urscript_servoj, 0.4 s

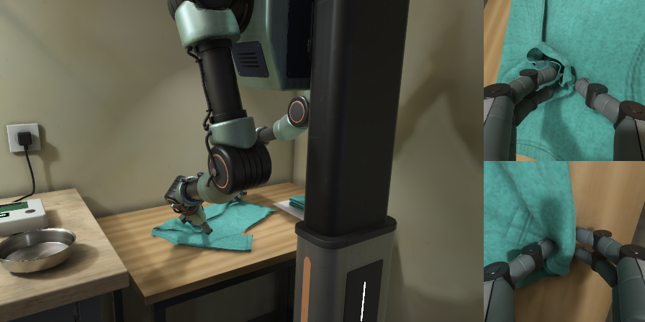R joints 32 -4 38 14 -60 -20, 593 -138 28, 18 26 -95, 94 24 24, 22, tips 0 -20 145, 12 19 147, -12 19 146. L joints -22 -6 92 40 -42 -17, 390 92 35, 54 -48 -70, -84 -31 -44, 21, tips 0 21 146, 12 -16 146, -12 -19 146. Torso joints 854. Base. Camera -619 576 520, 82 -52 -24, -53 -85 1
servoj([0.5552, -0.0651, 0.6666, 0.2362, -1.0411, -0.3520]) # right
rq_move(211) # right
set_thumb([0.000, -0.020, 0.145]) # right
set_index([0.012, 0.019, 0.147]) # right
set_middle([-0.012, 0.019, 0.146]) # right
servoj([-0.3872, -0.0989, 1.6025, 0.7025, -0.7299, -0.2935]) # left
rq_move(213) # left
set_thumb([0.000, 0.021, 0.146]) # left
set_index([0.012, -0.016, 0.146]) # left
set_middle([-0.012, -0.019, 0.146]) # left
set_torso([0.854])
set_base([0.000, 0.000, 0.0000])

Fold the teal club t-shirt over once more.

servoj([0.6301, -0.0684, 0.5368, 0.2577, -0.9627, -0.3742]) # right
rq_move(205) # right
set_thumb([0.000, -0.022, 0.146]) # right
set_index([0.012, 0.021, 0.147]) # right
set_middle([-0.012, 0.021, 0.146]) # right
servoj([-0.3532, -0.0945, 1.6224, 0.6064, -0.9089, -0.0835]) # left
rq_move(207) # left
set_index([0.012, -0.020, 0.146]) # left
set_middle([-0.012, -0.021, 0.147]) # left
